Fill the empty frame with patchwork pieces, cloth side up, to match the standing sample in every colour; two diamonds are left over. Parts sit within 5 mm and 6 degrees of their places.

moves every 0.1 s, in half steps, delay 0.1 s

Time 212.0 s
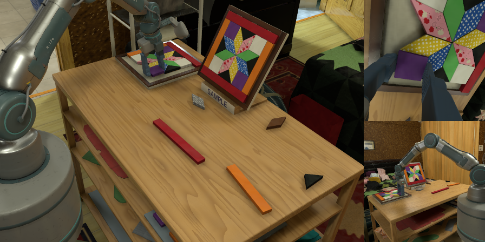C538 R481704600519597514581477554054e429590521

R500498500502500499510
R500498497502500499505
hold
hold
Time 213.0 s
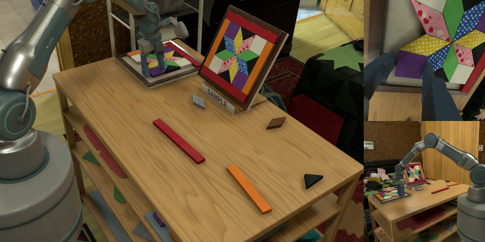C538 R481704600519597514581476554059e429590521

R503460492
R509444479500502500478
R522438452
R535444422500502500500
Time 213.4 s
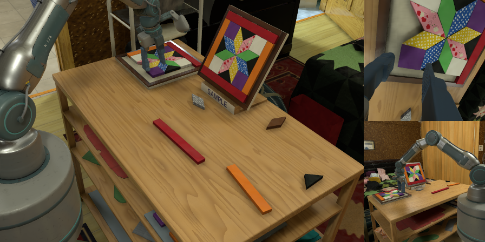C538 R482696598519597514581476554059e428586518

R548462397500502500500
R553482385500504500500
R555494380499504498500
R554496379500504497500
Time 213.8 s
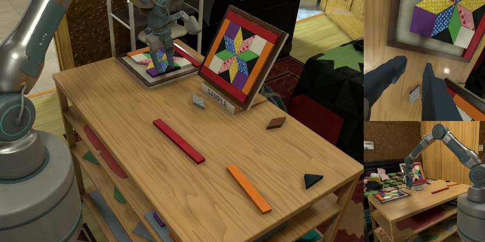C538 R492689576520597514582476552037e430576506

R554498379
R554498379499504498500
R555498380499504498500
R555498380499504498500
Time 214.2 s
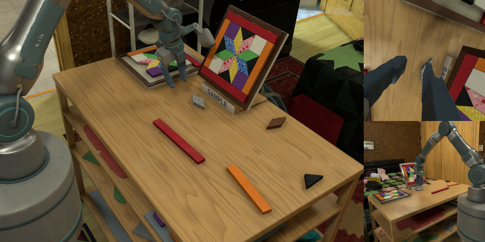C538 R504689551521597514583474550037e433569492

R554498379499504498500
R553498382
R553496382500504497500
R555498380
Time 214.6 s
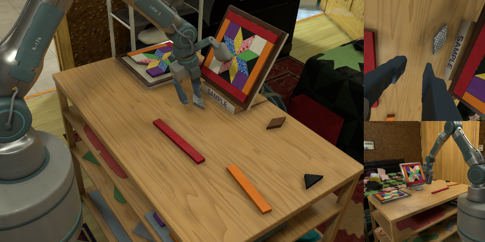C538 R516689526522596514584474548037e438566481

R554498379499504498500
R552498380499504498500
R553498382500504497500
R553500382
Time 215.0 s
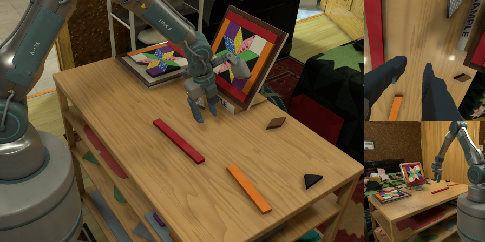C538 R528689500524596514585472546037e442566469

R553506382499504498500
R553516382497504497500
R553526382499504496500
R552534383500504497500
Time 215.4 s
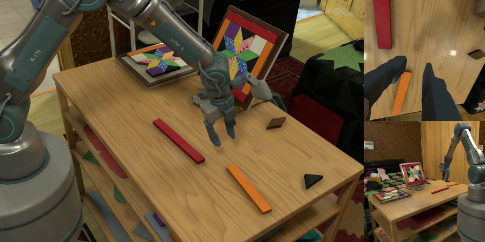C538 R540692475525596514585472544037e449569458

R549536389499504498500
R542532402499504498500
R529520435
R515508466
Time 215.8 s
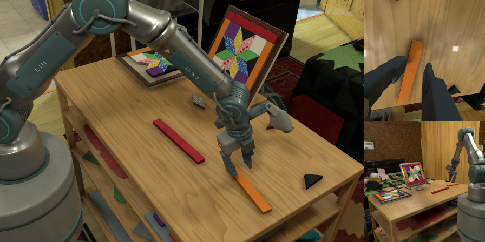C538 R550700453526596514586471541037e459577448

R502500487
R499498496
hold
hold
hold
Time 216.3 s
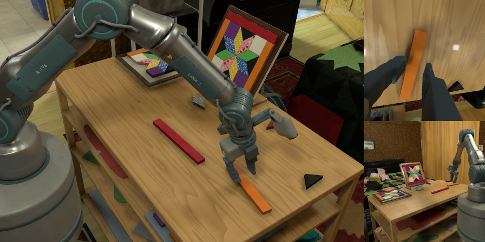C538 R551701450526596513586471541037e460579445

hold
R497496503
R495496504
hold
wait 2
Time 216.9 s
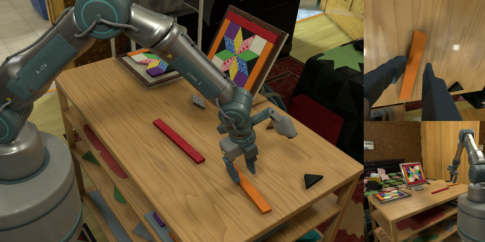C538 R551701451526596513586471541037e460578446

R496498501
R496502501
R495508504
R495514504
R494522502
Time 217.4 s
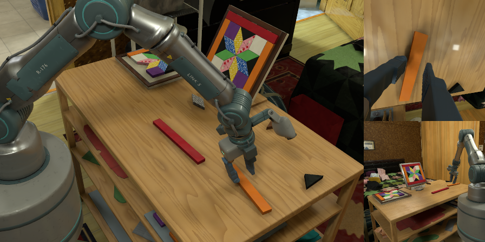C538 R550702451526596513586471541037e460579446

R496526501
R497524500
R497516500
R497510500
